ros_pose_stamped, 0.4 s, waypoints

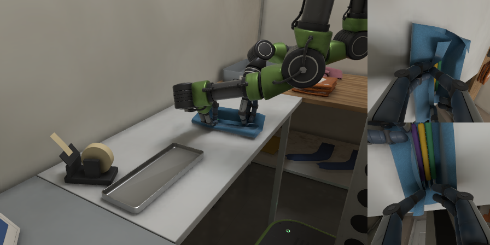R 304 91 45, 0 0 -100, 6 -100 0, 13, tips 0 -16 145, 12 14 146, -12 14 147. L 415 134 28, 3 -58 -82, 4 -81 58, 0, tips 0 9 147, 12 -3 147, -12 -3 147. Base. Camera -139 1041 470, 56 -73 -39, -79 -61 1
right_pose: {position: {x: 0.3041, y: 0.0912, z: 0.0449}, orientation: {x: 1.000, y: 0.028, z: 0.002, w: 0.002}}
right_gripper: {position: 0.0132}
right_thumb: {thumb_x: 0.0000, thumb_y: -0.0160, thumb_z: 0.1453}
right_index: {index_x: 0.0115, index_y: 0.0144, index_z: 0.1462}
right_middle: {middle_x: -0.0115, middle_y: 0.0143, middle_z: 0.1466}
left_pose: {position: {x: 0.4152, y: 0.1342, z: 0.0284}, orientation: {x: 0.953, y: 0.026, z: 0.009, w: 0.303}}
left_gripper: {position: 0.0000}
left_thumb: {thumb_x: 0.0000, thumb_y: 0.0086, thumb_z: 0.1467}
left_index: {index_x: 0.0115, index_y: -0.0026, index_z: 0.1474}
left_middle: {middle_x: -0.0115, middle_y: -0.0031, middle_z: 0.1467}
base: {forward: 0.0000, left: 0.0000, turn_left: 0.000}

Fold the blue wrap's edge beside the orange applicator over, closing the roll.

right_pose: {position: {x: 0.3179, y: 0.0506, z: 0.0913}, orientation: {x: 0.988, y: 0.030, z: -0.006, w: -0.154}}
right_gripper: {position: 0.0000}
right_thumb: {thumb_x: 0.0000, thumb_y: -0.0062, thumb_z: 0.1455}
right_index: {index_x: 0.0115, index_y: 0.0059, index_z: 0.1465}
right_middle: {middle_x: -0.0115, middle_y: 0.0044, middle_z: 0.1469}
left_pose: {position: {x: 0.4140, y: 0.1332, z: 0.0247}, orientation: {x: 0.953, y: 0.027, z: 0.007, w: 0.300}}
left_thumb: {thumb_x: 0.0000, thumb_y: -0.0057, thumb_z: 0.1400}
left_index: {index_x: 0.0115, index_y: 0.0073, index_z: 0.1422}
left_middle: {middle_x: -0.0115, middle_y: 0.0059, middle_z: 0.1426}
base: {forward: -0.0002, left: 0.0002, turn_left: 0.000}
